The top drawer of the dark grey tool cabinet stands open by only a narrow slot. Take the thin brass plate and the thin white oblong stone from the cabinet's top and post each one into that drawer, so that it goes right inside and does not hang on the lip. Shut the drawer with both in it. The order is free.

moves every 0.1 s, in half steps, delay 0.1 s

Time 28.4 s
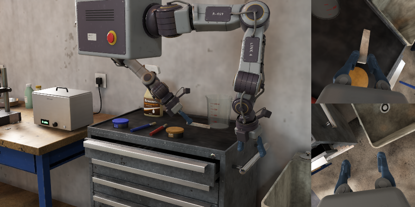C513 R580605539524594525572500430064e577498542 L538606637568573494502489401019e464537684

L419494413492454526500
L418490412492454526500
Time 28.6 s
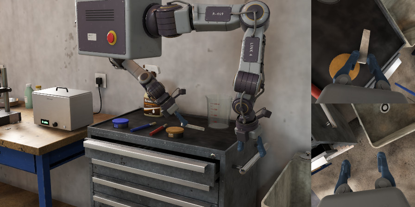C513 R580605539524594525572500430064e577498542 L532606631563577500515487402019e463541681

L419486413493454524500
L418486414493454524500
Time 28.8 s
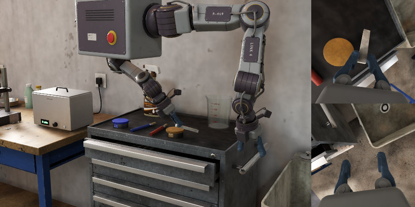C513 R580605539524594525572500430064e577498542 L525605624558582506528487405019e461546677

L423486418493454524500
L427488423493454524500
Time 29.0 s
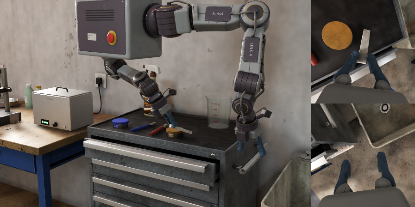C513 R580605539524594525572500430064e577498542 L519604618551585511540487409019e459551671

L433490427493454524500
L438492431492454526500
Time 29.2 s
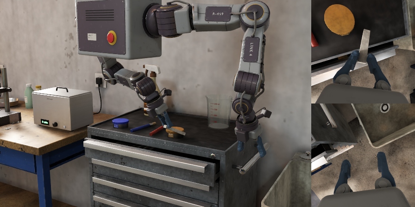C513 R580605539524594525572500430064e577498542 L513603612544588515552488415019e456556664

L450498439492454526500
L464508446492454526500
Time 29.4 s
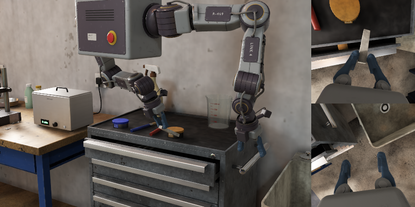C513 R580605539524594525572500430064e577498542 L509602607536591518563490423019e455559658

L485520455493454524500
L501530464492456522500
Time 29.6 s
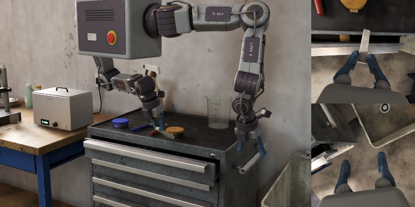C513 R580605539524594525572500430064e577498542 L506603603527594520572493431019e454561651

L507530473495464518500
L508524481495474514500
